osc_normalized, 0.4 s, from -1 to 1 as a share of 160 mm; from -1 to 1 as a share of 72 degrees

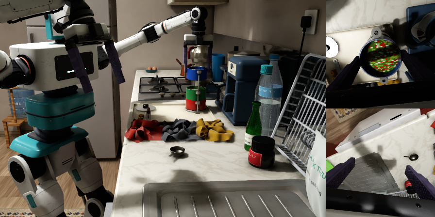R 508 -240 270, 38 0 -93, 0 100 0, 128. L 480 457 208, 0 0 -100, 83 56 0, 101. Base. Camera 1061 -867 446, -48 83 -29, 86 50 0

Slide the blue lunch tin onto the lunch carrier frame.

[0.000, 0.000, 0.000, 0.000, 0.000, 0.000, -1.00, -0.003, 0.005, -0.064, 0.000, 0.000, 0.000, -0.42, 0.000, 0.000, 0.000]
